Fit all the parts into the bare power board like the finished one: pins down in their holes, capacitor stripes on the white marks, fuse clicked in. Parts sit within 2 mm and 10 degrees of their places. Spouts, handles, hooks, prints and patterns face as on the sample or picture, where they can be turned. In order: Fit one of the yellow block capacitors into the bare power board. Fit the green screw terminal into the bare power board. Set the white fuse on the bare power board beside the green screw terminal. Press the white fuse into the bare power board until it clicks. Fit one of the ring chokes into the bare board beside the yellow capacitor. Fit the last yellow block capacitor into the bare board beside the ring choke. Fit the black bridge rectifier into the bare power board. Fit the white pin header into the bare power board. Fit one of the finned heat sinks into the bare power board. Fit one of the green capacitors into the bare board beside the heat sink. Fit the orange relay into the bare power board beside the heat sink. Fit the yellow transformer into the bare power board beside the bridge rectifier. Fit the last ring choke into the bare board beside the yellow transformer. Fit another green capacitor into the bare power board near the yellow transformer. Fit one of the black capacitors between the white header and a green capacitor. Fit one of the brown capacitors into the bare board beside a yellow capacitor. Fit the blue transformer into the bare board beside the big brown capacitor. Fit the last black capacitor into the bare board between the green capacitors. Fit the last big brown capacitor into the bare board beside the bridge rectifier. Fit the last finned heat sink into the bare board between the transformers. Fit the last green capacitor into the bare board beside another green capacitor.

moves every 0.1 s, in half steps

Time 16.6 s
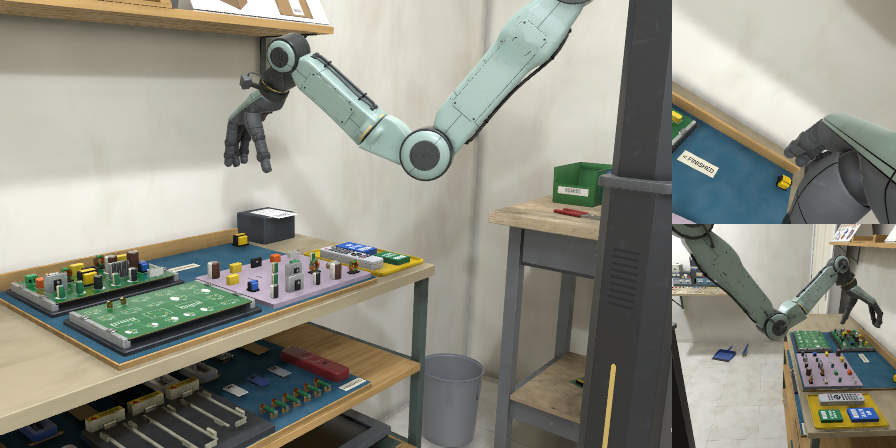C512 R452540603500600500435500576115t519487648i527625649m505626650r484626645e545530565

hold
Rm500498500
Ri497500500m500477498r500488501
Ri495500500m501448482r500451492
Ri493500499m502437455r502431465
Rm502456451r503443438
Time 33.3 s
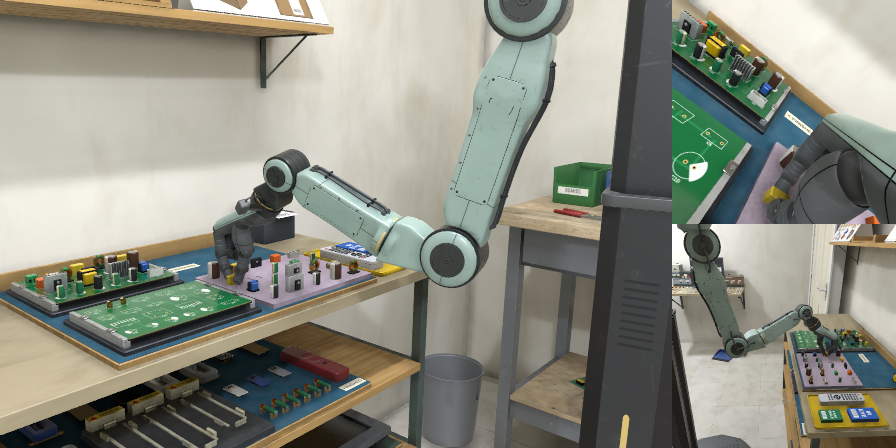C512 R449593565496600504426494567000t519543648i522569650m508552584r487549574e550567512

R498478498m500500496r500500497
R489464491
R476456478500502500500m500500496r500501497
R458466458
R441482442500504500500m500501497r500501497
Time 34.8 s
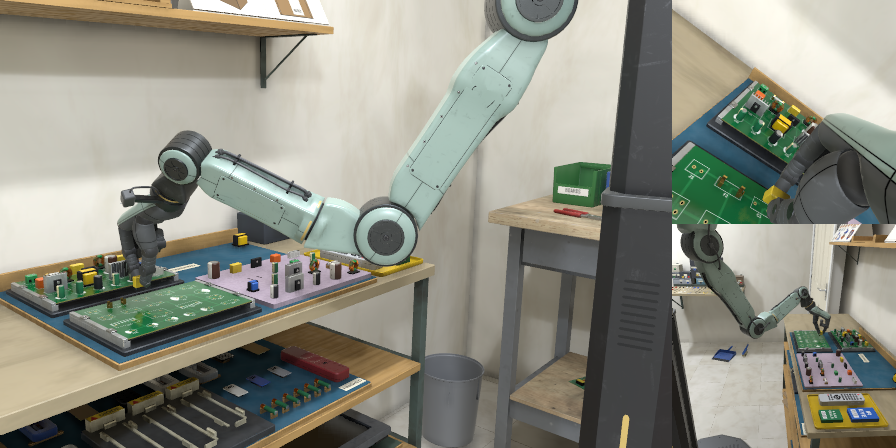C512 R413583530497600504431494572000t519543648i522569650m508554576r486552567e520556504

R500500500
hold
R500502500
R500506500
R500510500
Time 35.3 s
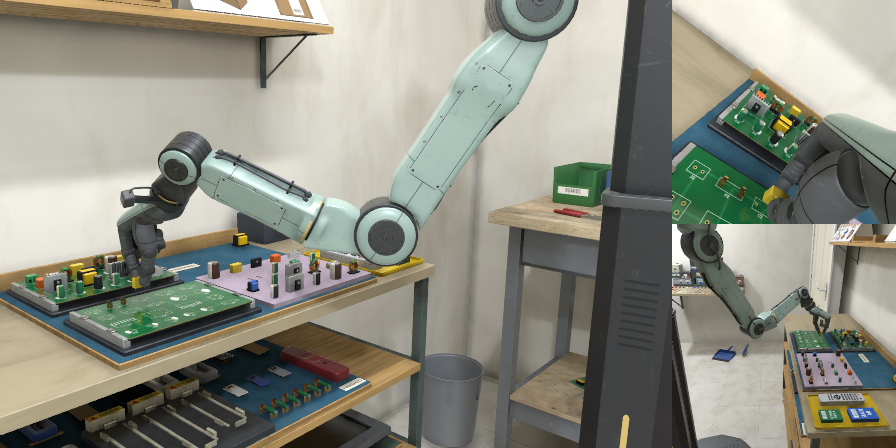C512 R413584530496600504431494572000t519543648i522569650m508554576r486552567e520556504

R502514500
R502516500
R500516500
R500516500
R500516500
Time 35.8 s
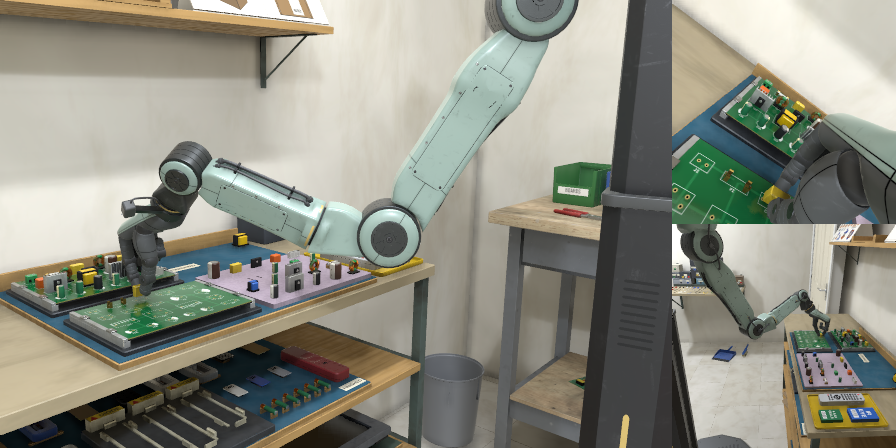C512 R413588530496600504431494572000t519543648i522569650m508554576r486552567e522557504

R500512500
R500506500
hold
hold
R500502500t501507498i501493498
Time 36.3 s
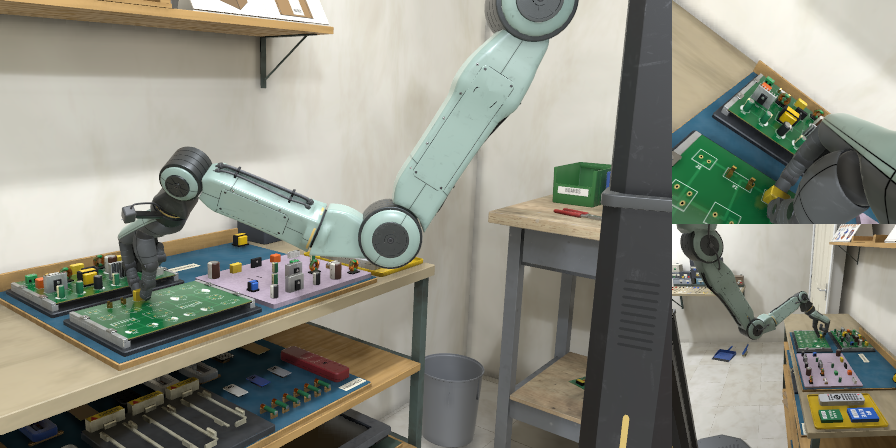C512 R413590530496600504431494572000t519543648i522569650m508554576r486552567e522557504

Rt500502499i500498499
Rt500499500i500501500
hold
R500500500t500499500i500501500
R500496500i500501500
R500492500t500497500i499503500
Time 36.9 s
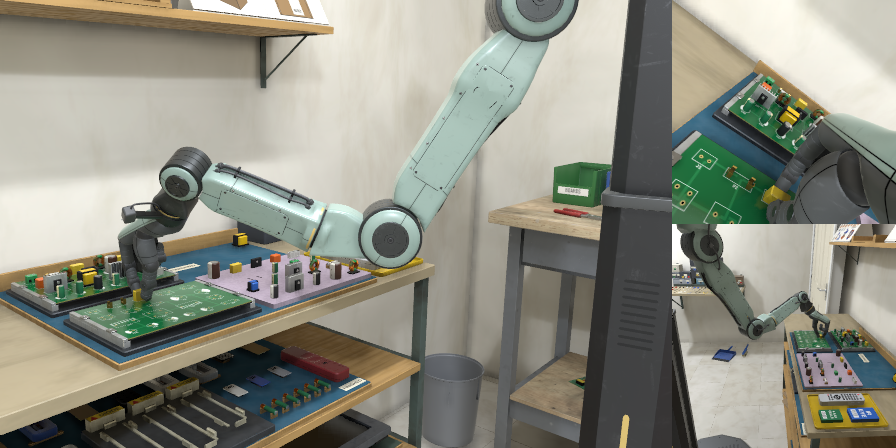C512 R413590530496600504431494572002t519541648i521571650m508554576r486552567e522557504

R502484502t500495500i499505500m500498503r500498504
R511474511m500499505r501497507
R524468522m500499509r501497508
R544476542500498500500m500500508r500499507
R561486558r500500505
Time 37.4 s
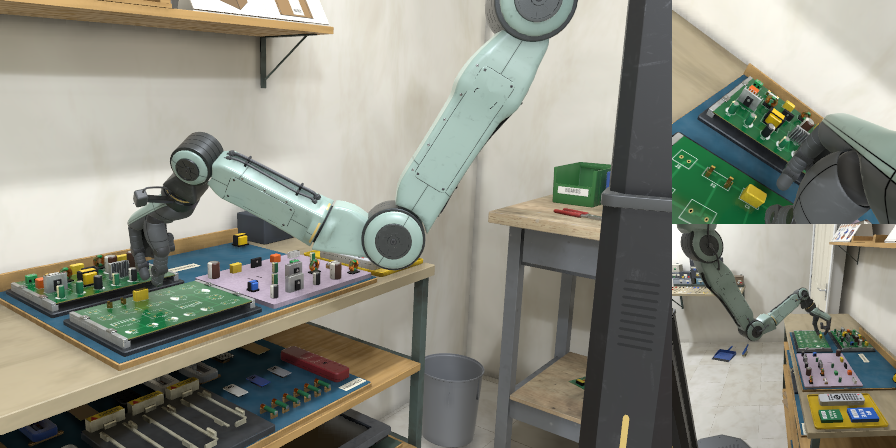C512 R418584535496600504430494571009t519536648i521577650m508552584r487548576e525558506

R570494567m500500503r500500504
R572498571500498500500t500499500m500500503
R574500571
R574500571m500500502
R574500571500498498500
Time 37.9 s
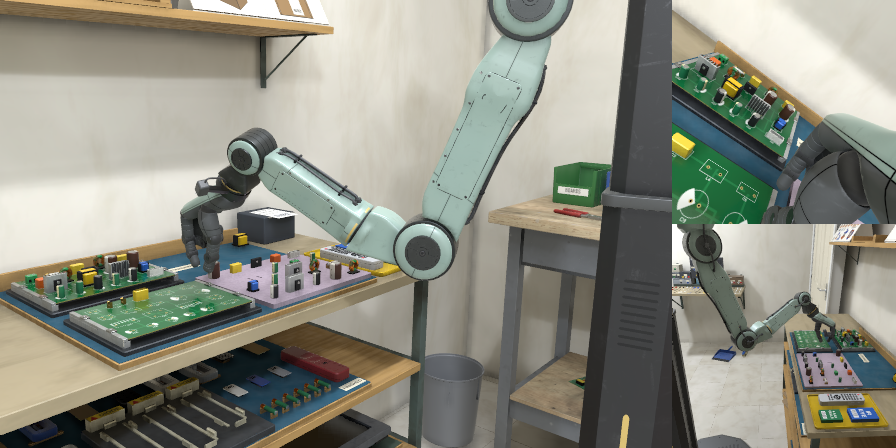C512 R438583554495600504429494570010t519536648i521577650m508552589r487548580e540564511

R574500571
R574500569500498500500
R572500569
R574502571
R574502571500498498500
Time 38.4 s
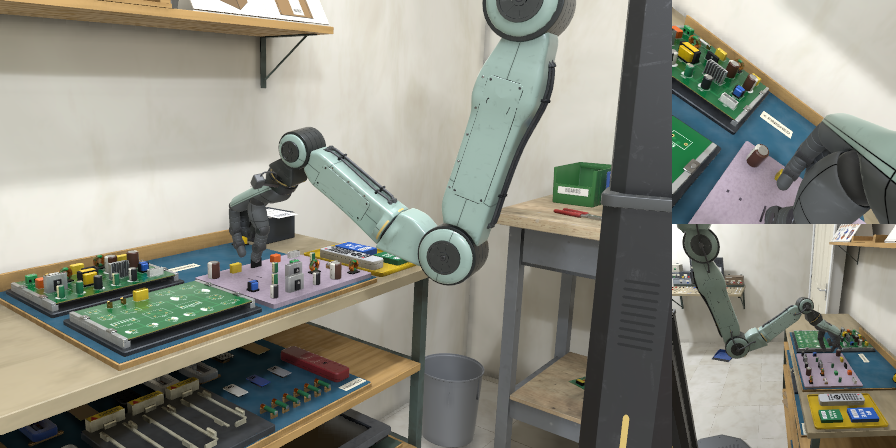C512 R458583573495600504428494569010t519535648i521577650m508552589r487548580e551567514

R574500571
R572500569
R570500567
R567500562502498500500
R550500547
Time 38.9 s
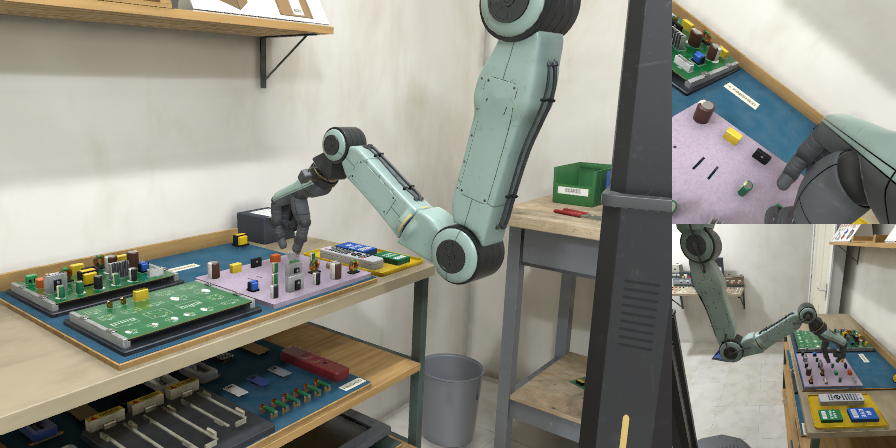C512 R478583592495600504427494568010t519535648i521577650m508552589r487548580e557568517

R531500529
R513500513500500498500
hold
hold
R500500500
